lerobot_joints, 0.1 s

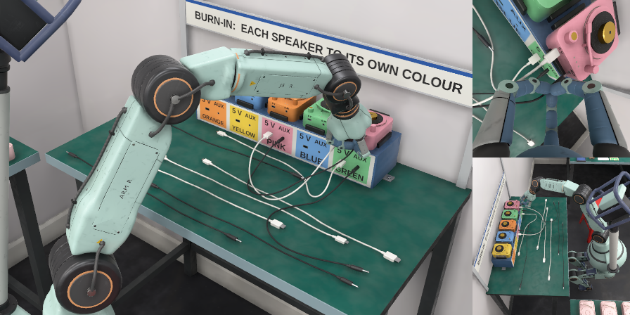R joints 31 12 78 25 52 23, 593 -239 119, 49 -1 -87, 40 -89 24, 0, tips 0 -9 132, 6 3 131, -8 5 133. Torso joints 11. Base. Camera -481 -704 828, 67 50 -54, 60 -80 1
{"j1.pos": 30.6, "j2.pos": 12.3, "j3.pos": 78.4, "j4.pos": 25.3, "j5.pos": 52.4, "j6.pos": 23.3, "grip.pos": 0, "thumb_x.pos": 0.0, "thumb_y.pos": -8.9, "thumb_z.pos": 132.5, "index_x.pos": 5.5, "index_y.pos": 3.2, "index_z.pos": 130.6, "middle_x.pos": -7.7, "middle_y.pos": 5.3, "middle_z.pos": 132.8, "t1.pos": 11.4, "forward.pos": 0.0, "left.pos": 0.0, "turn_left.pos": 0.0}

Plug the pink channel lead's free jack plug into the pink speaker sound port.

{"j1.pos": 30.4, "j2.pos": 12.9, "j3.pos": 77.5, "j4.pos": 25.2, "j5.pos": 52.6, "j6.pos": 23.7, "grip.pos": 0, "thumb_x.pos": 0.0, "thumb_y.pos": -4.8, "thumb_z.pos": 129.4, "index_x.pos": 2.0, "index_y.pos": 1.2, "index_z.pos": 128.1, "middle_x.pos": -2.2, "middle_y.pos": 0.8, "middle_z.pos": 128.3, "t1.pos": 11.4, "forward.pos": 0.0, "left.pos": 0.0, "turn_left.pos": 0.0}
